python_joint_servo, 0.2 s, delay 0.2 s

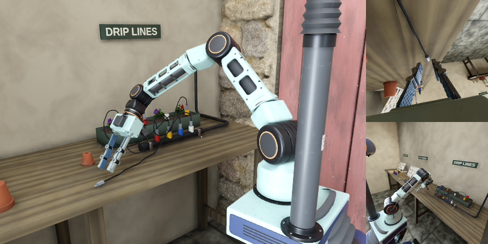R joints 24 46 39 88 20 57 77, 556 203 60, -9 68 -73, -99 -13 1, 32. Torso joints 243. Base. Camera -280 740 471, 65 -71 -27, -75 -67 -2
arm.servo_j([0.424, 0.802, 0.677, 1.541, 0.341, 0.988, 1.338])
arm.gripper.move(0.032)
torso.move(0.243)
base.move(0.000, 0.000, 0.000)

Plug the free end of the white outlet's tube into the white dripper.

arm.servo_j([0.388, 0.833, 0.672, 1.571, 0.346, 0.916, 1.330])
